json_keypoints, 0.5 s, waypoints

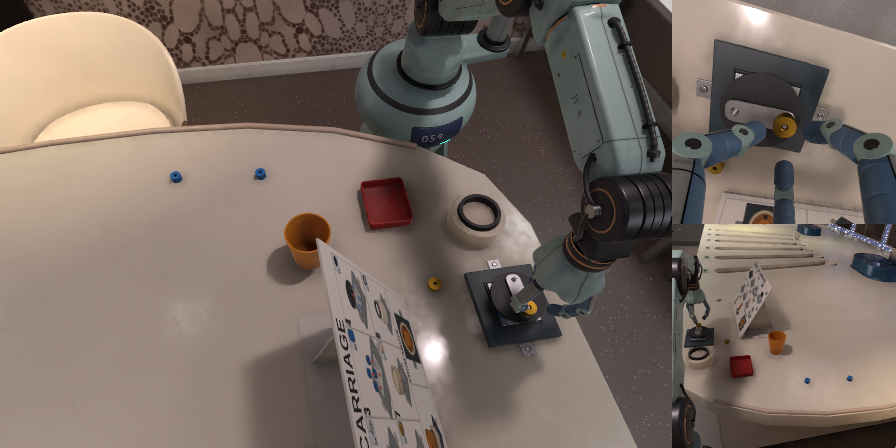R 620 -109 98, 0 0 -100, 91 -40 0, 36, tips 0 -26 147, 23 13 146, -23 13 146. Base. Camera 778 -492 723, -51 16 -84, 29 96 1
{"arm": {"points": [620.3, -108.7, 217.7, 594.6, -97.2, 97.7, 646.3, -120.0, 97.7], "thumb": [0.0, -26.2, 146.6], "index": [22.7, 13.2, 146.2], "middle": [-22.7, 13.1, 146.5]}, "base": [0.0, 0.0, 0.000]}

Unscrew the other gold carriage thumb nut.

{"arm": {"points": [620.7, -107.9, 187.6, 595.0, -96.4, 67.6, 646.8, -119.2, 67.7], "thumb": [0.0, -25.4, 146.6], "index": [22.7, 13.4, 146.1], "middle": [-22.8, 13.3, 146.4]}, "base": [0.1, 0.0, 0.000]}
